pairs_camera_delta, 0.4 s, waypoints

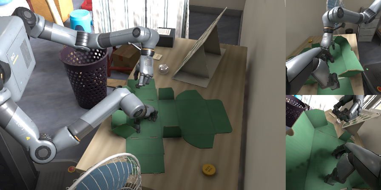R 1 125 1260, 3 76 65, 47 -58 66, 70, tips 17 3 123, 27 90 125, 6 88 124, -17 91 121. L -28 -53 1327, -37 73 58, -27 -68 68, 20, tips 17 -21 107, 26 -72 109, 6 -43 74, -13 -40 66. Base. Camera 926, -2 -76 -64

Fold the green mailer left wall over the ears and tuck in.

R: position x=-1 y=+13 z=+8 rotation rx=-0.5 ry=-0.6 rz=+0.5 grip=-2 thumb thumb_x=+0 thumb_y=+2 thumb_z=+1 index index_x=+0 index_y=+0 index_z=+0 middle middle_x=+0 middle_y=+1 middle_z=+0 ring ring_x=+0 ring_y=+0 ring_z=+0 | L: position x=+78 y=+8 z=+6 rotation rx=+0.4 ry=+8.2 rz=-9.7 grip=+1 thumb thumb_x=+0 thumb_y=+0 thumb_z=+0 index index_x=+0 index_y=+0 index_z=+0 middle middle_x=+0 middle_y=+0 middle_z=+0 ring ring_x=+0 ring_y=+0 ring_z=+0 | base forward=+0 left=+0 turn_left=+0.0
